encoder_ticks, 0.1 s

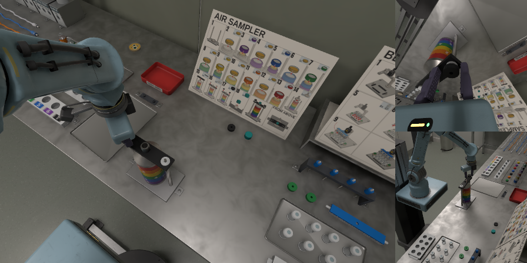R joints -4 15 24 118 -23 57 49, 427 172 210, 1 0 -100, 50 87 1, 41. Torso joints 553. Base. Camera 285 -125 664, 45 26 -86, 55 -83 4
1997,2221,2325,3385,1782,2692,2600,41,553,0,0,2048

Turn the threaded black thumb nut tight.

2036,2217,2380,3398,1763,2690,2327,41,553,0,0,2048
